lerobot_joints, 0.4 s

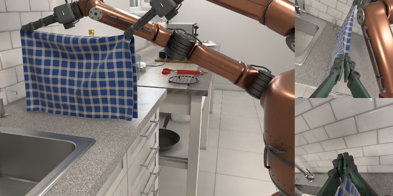R joints 127 60 -100 23 88 -42 25, 951 -660 482, 86 -40 -32, -45 -89 -9, 2. L joints 149 14 -74 52 102 -61 40, 669 -366 476, 49 -62 -61, -70 -70 14, 3. Torso joints 165. Camera 1080 489 555, -46 -83 -31, -87 49 0
{"right_j1.pos": 126.8, "right_j2.pos": 59.7, "right_j3.pos": -99.8, "right_j4.pos": 23.0, "right_j5.pos": 88.3, "right_j6.pos": -41.9, "right_j7.pos": 25.4, "right_grip.pos": 2, "left_j1.pos": 148.8, "left_j2.pos": 13.8, "left_j3.pos": -73.9, "left_j4.pos": 52.2, "left_j5.pos": 102.3, "left_j6.pos": -60.6, "left_j7.pos": 40.1, "left_grip.pos": 2, "t1.pos": 164.5}

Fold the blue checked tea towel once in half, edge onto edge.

{"right_j1.pos": 127.6, "right_j2.pos": 67.2, "right_j3.pos": -99.3, "right_j4.pos": 30.6, "right_j5.pos": 85.4, "right_j6.pos": -48.2, "right_j7.pos": 28.8, "right_grip.pos": 4, "left_j1.pos": 150.2, "left_j2.pos": 11.4, "left_j3.pos": -75.8, "left_j4.pos": 56.3, "left_j5.pos": 101.6, "left_j6.pos": -57.9, "left_j7.pos": 47.4, "left_grip.pos": 3, "t1.pos": 164.7}
